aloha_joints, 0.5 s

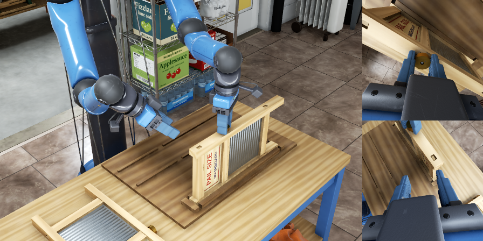R joints 15 39 89 50 -113 -60, 643 -202 295, 23 67 -70, 95 -32 0, 50. L joints -22 63 43 0 -106 -129, 686 -31 245, 0 0 -100, -48 88 0, 29. Torso joints 645. Base. Camera 1513 -850 1055, -65 51 -56, 63 78 -1
[-0.385, 1.094, 0.758, 0.002, -1.854, -2.255, 0.30, 0.260, 0.673, 1.548, 0.880, -1.968, -1.040, 0.53, 0.645, 0.000, 0.000, 0.000]

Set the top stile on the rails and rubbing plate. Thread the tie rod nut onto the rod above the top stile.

[-0.386, 1.096, 0.758, 0.001, -1.857, -2.855, 0.43, 0.260, 0.673, 1.549, 0.881, -1.969, -1.040, 0.53, 0.645, 0.000, 0.000, 0.000]
